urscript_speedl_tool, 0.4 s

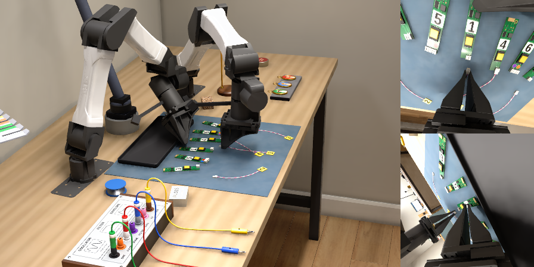R -72 797 1654, 53 70 -48, -51 71 48, 3. L 38 802 1634, -4 100 2, 22 -1 97, 7. Camera 823, -1 43 91, 100 3 0

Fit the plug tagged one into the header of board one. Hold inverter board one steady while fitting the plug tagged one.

speedl(in_tool([0.000, 0.000, 0.000, 0.00, 0.00, 0.00]), a=5) # right
rq_move(243) # right
speedl(in_tool([0.000, 0.000, 0.000, 0.00, 0.00, 0.00]), a=5) # left
rq_move(255) # left
